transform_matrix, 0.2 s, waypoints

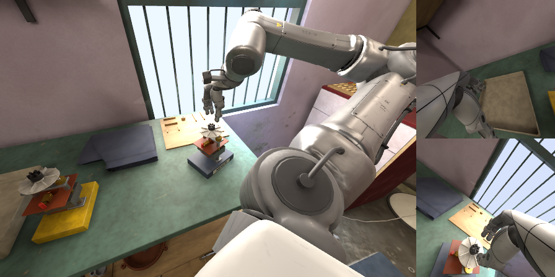R 366 -456 229, 2 0 -100, 86 -51 2, 37, tips 14 24 134, 25 77 135, 7 77 135, -11 43 71. L 659 189 276, 0 0 -100, -100 0 0, 104, tips 9 10 133, 25 -112 135, 6 -113 135, -11 -113 131. Base. Head -54 38. Camera 105 -71 497, 46 -63 -62, -81 -59 0
right matrix: 0.508 0.861 0.019 0.366 0.861 -0.508 0.002 -0.456 0.011 0.015 -1.000 0.229; gripper: 0.037; thumb: 0.014 0.024 0.134; index: 0.025 0.077 0.135; middle: 0.007 0.077 0.135; ring: -0.011 0.043 0.071
left matrix: 0.001 -1.000 -0.003 0.659 -1.000 -0.001 0.002 0.189 -0.002 0.003 -1.000 0.276; gripper: 0.104; thumb: 0.009 0.010 0.133; index: 0.025 -0.112 0.135; middle: 0.006 -0.113 0.135; ring: -0.011 -0.113 0.131
base: 0.000 0.000 0.000
head: -0.938 0.672

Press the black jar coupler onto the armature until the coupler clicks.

right matrix: 0.508 0.861 0.016 0.349 0.861 -0.508 0.001 -0.466 0.010 0.013 -1.000 0.263; thumb: 0.015 0.024 0.134; index: 0.026 0.077 0.135
left matrix: 0.001 -1.000 -0.002 0.658 -1.000 -0.001 0.001 0.189 -0.001 0.002 -1.000 0.276
